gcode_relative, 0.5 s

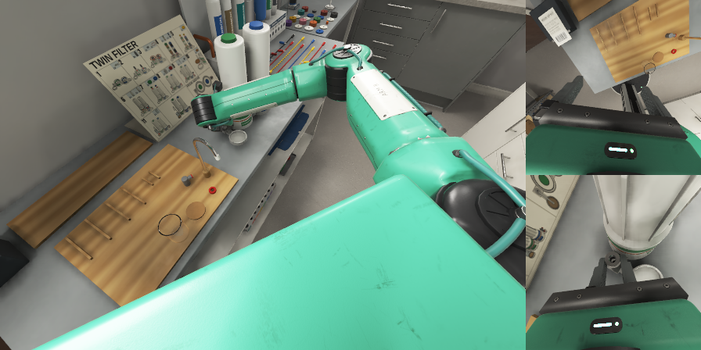R 716 -145 50, 57 -30 -76, -46 -89 1, 26. L 402 300 384, 0 0 -100, 0 -100 0, 110. Base. Head -25 57. Camera 118 -29 580, 49 -24 -84, -43 -90 0

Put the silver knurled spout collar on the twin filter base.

T1 G91 G1 X0.9 Y-0.4 Z-7.2 A0.0 B0.0 C0.0 S1.2
